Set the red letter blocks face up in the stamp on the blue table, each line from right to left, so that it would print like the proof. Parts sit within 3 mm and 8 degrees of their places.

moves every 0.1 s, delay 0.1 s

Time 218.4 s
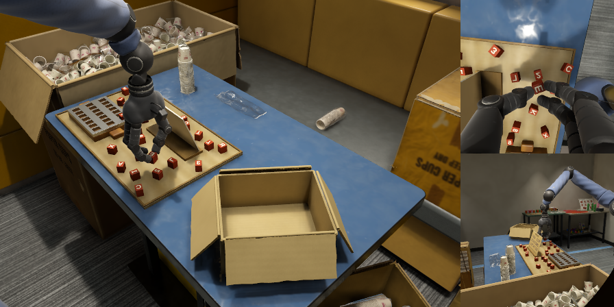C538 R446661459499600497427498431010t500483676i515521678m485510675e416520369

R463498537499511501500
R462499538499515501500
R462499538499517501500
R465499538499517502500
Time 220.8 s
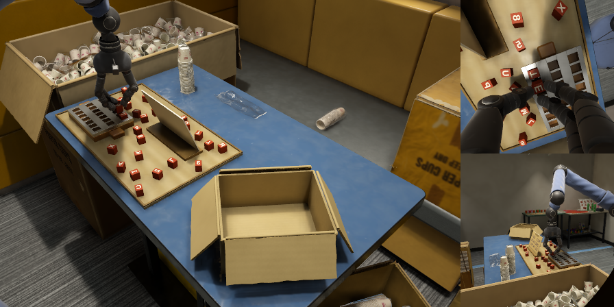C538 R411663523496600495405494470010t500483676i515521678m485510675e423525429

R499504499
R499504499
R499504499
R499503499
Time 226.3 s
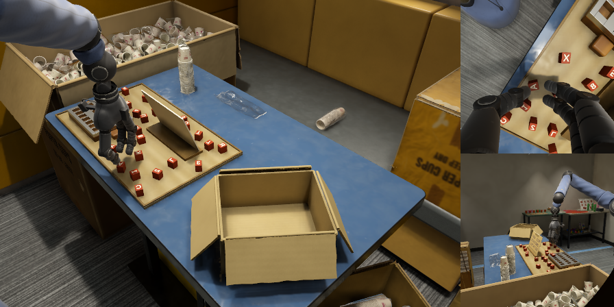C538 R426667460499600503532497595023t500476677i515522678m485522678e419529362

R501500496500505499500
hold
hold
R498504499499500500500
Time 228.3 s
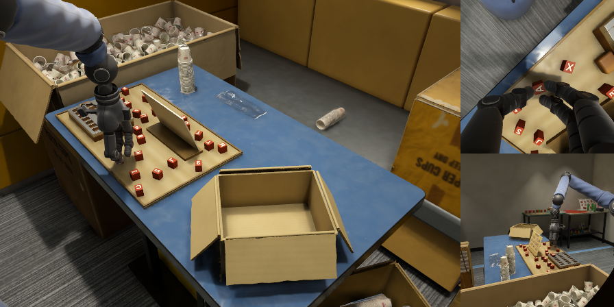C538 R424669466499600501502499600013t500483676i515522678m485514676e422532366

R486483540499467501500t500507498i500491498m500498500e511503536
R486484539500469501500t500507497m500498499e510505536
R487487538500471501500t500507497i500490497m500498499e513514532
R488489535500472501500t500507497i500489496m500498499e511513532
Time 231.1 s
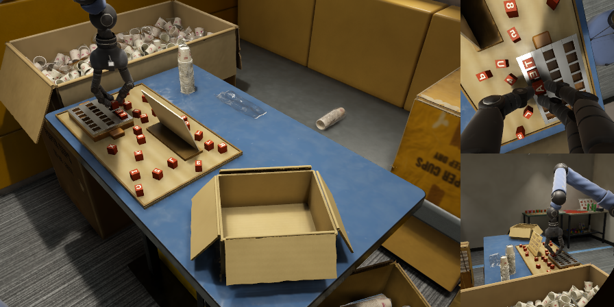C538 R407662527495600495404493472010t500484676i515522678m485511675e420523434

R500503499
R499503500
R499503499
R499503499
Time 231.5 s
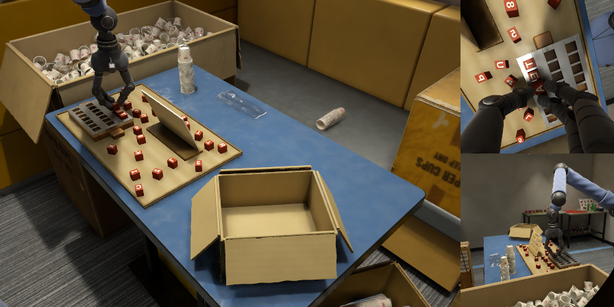C538 R407664527495600494404494472010t500484676i515522678m485511675e420523436

R499504499
R499504500
R499504499
R499503499
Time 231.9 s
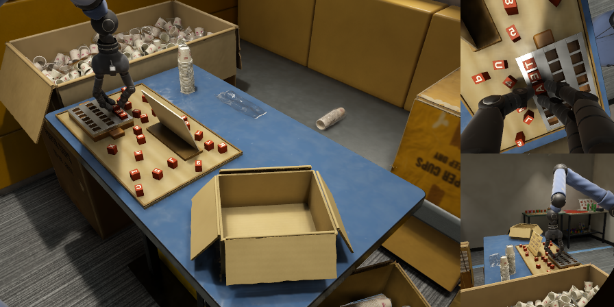C538 R407667527495600494404494472010t500484676i515522678m485511675e420524437

hold
hold
Rt500506498
R498499498t500502499i500495498
Rt500499500i500501500
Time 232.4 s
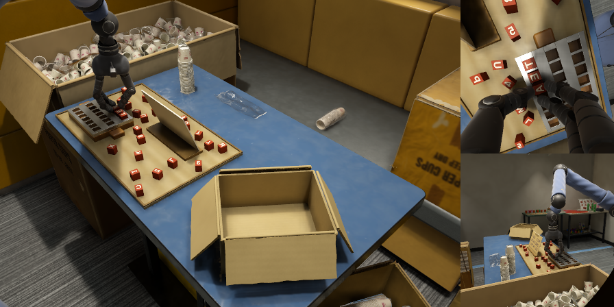C538 R407668527495600494404494472010t500484676i515522678m485511675e421525437

R498498498t500498500i500502500m500502500
R498493499i500502500m500503500
R498489499501500501500
R497486498i500499500
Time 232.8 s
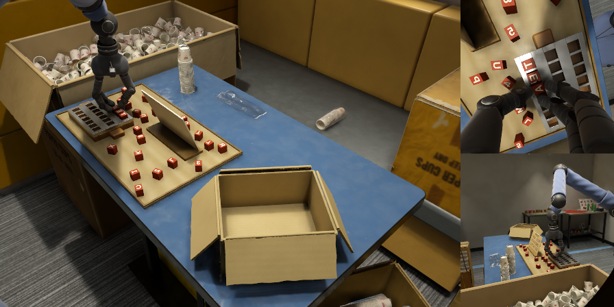C538 R407667527495600494404494472014t500481677i515523678m485512675e420524436

R495486495501500501500t500498499i500499500m500502500
R491490493501500501500t500496500m500505501
R488495492502500501500t500496500i500499500m500506502
R489499493m500506502
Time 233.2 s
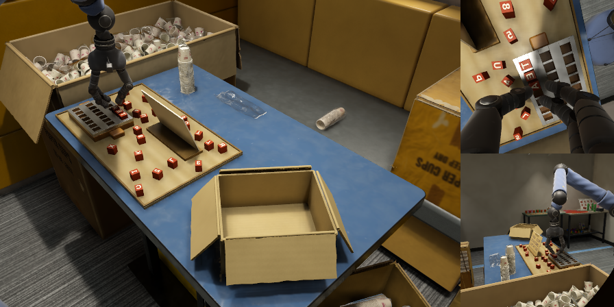C538 R405662526494600496404493471017t500480676i515523678m485515676e421523431

R492501495501500501500
R495504497t500499500
R499505498
R501506500m500501501
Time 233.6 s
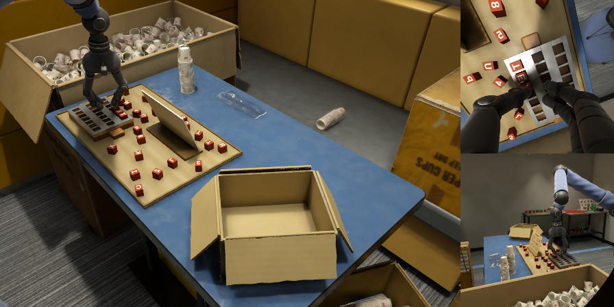C538 R401663524493600498405492471022t500477676i515522678m485521677e423525428

R501506500t500499501
hold
R500503499t500496502
hold
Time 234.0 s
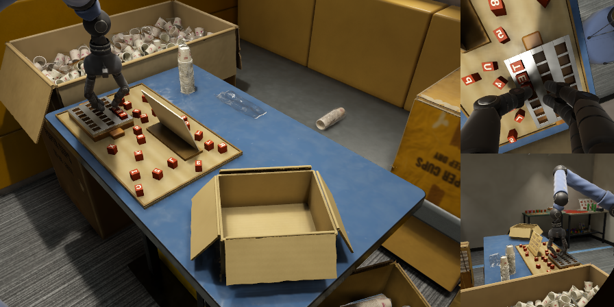C538 R402665524493600498404493471020t500480675i515522678m485522678e423526429

Rt500494503
R499502499t500493503
R499498499
R499494498t500492503
R501493494500499500500
R503494489500497500500t500499501
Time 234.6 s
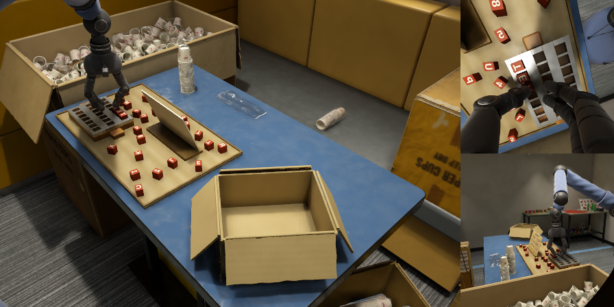C538 R402664524493600498404492471025t500475677i515522678m485522678e423525429

R508494481501492500500t500503499
R512493473501486500500
R516494464501478500500
R519497458502472499500
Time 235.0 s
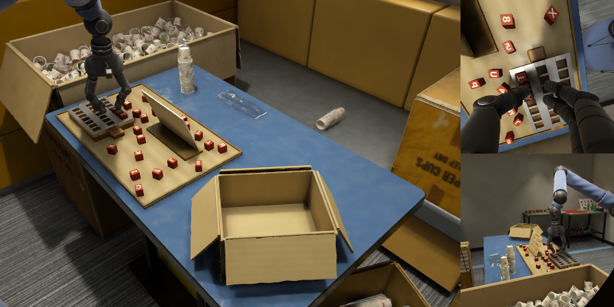C538 R406662516493600498409493460025t500475677i515522678m485522678e424525419

R521498455502468499500
R521498454501467498500e495492463
R521498454501466498500e490487466
R522498454501466498500
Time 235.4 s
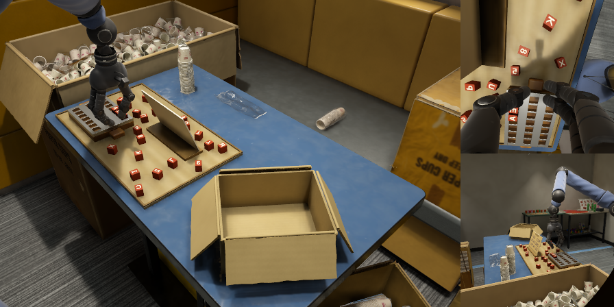C538 R414661500494600499432495427024t500476677i515522678m485522678e424524400

R521498454500466499500
R522499454500466499500
R522499455500466499500
R522499454500466498500
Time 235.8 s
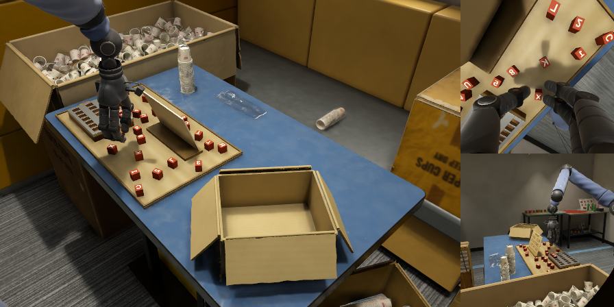C538 R423661480496600498477497403024t500476677i515522678m485522678e417517384

R521501455500466498500
R521504455500467499500e483486481
R522507455500468499500
R521508456500470499500
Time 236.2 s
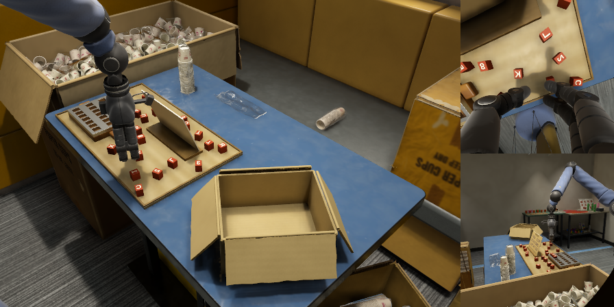C538 R434663457499600498533499406024t500476677i515522678m485522678e409510373

R518508462499476499500
R514507469499483499500
R509505479500490499500
R505502487500496499500
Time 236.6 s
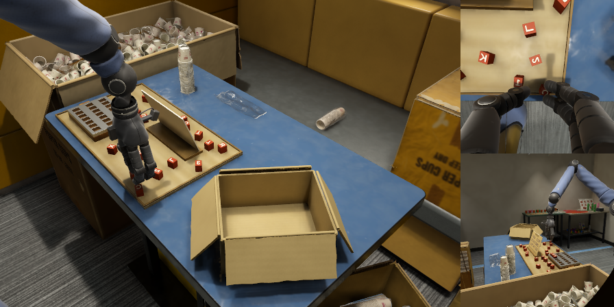C538 R442667440500600498565498424024t500476677i515522678m485522678e404507367

hold
hold
R499498500
hold
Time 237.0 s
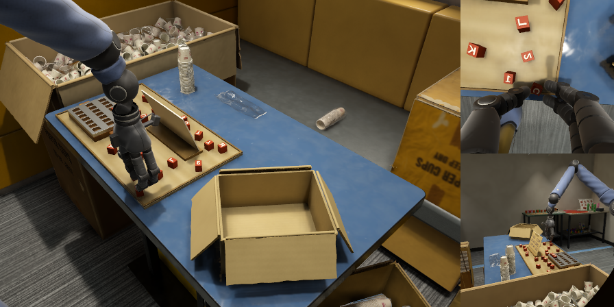C538 R443668437501600498568498426024t500476677i515522678m485522678e403507366

R499499499
R499504500500499500500
R498509500
R498511500500499500500
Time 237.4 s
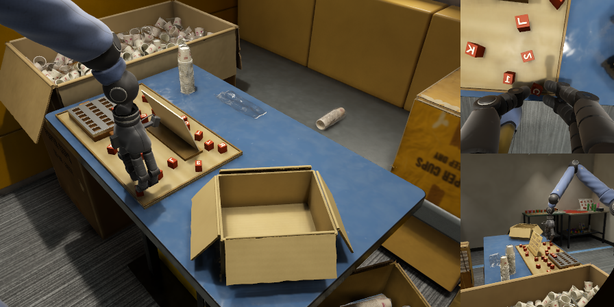C538 R443669437501600498568498427024t500476677i515522678m485522678e404507366

R498510500t500505500i500496500m500495500
R498506500t500506500i500495500
R499502500t500506500i500495500m500494500
Rt500501500i500495500m500499500
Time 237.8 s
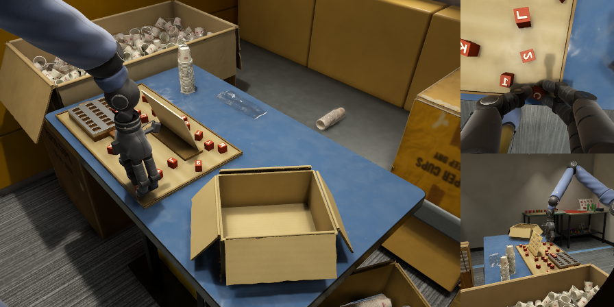C538 R443673437501600498569498427017t500480677i515519678m485519679e406510367

Rt500504498i500499499m500497498
Rt500507497i500497499m500494498
R499499500t500511496i500495498m500491497
R497495503i500495498
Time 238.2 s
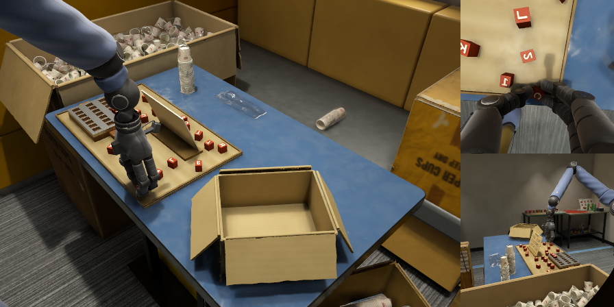C538 R443674438501600498569498427014t500481677i515515677m485519678e407510367

R495490508m500489497
R492482517i500498499m500488496
R488476525
R483474534
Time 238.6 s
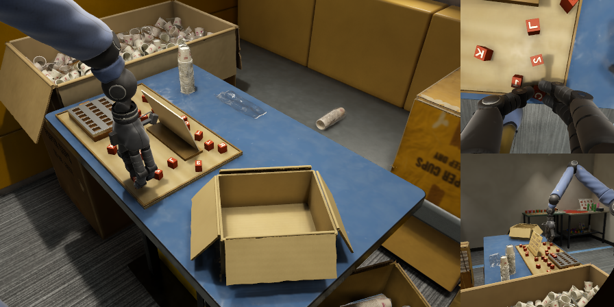C538 R441668443501600498569498427010t500483676i515511676m485520679e406508369

R480477540500501500500
R479484544500505501500
R479491545500509501500
R479496545500514501500
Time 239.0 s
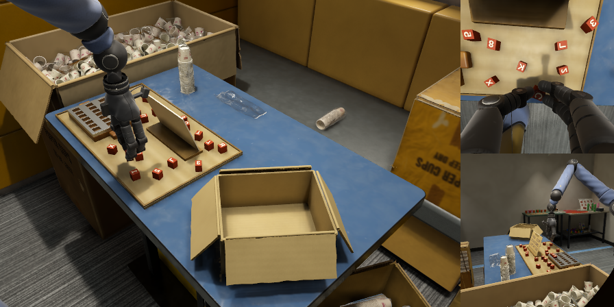C538 R433660461501600497565497424010t500483676i515510676m485520679e407506376

R478498545500519501500
R478498545500522501500e518515533
R478498545500523501500e516514534
R478499544500523501500e515515535
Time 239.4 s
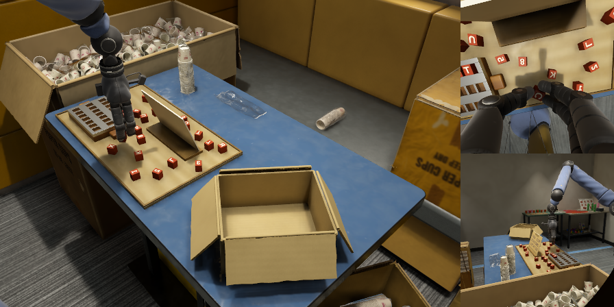C538 R424660481499600496540497408010t500483676i515510676m485520679e414511390

R478499544500523501500e513515537
R478498545500523501500
R478498546500524500500
R478499544500524500500
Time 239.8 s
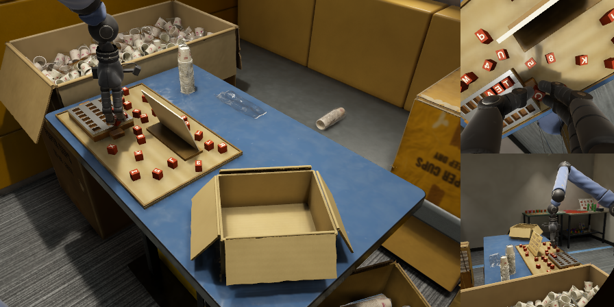C538 R416660499497600496510496401010t500483676i515510676m485520679e418516407

R479499544500523501500
R479499544500521501500
R479499543499519501500
R481501537500514501500
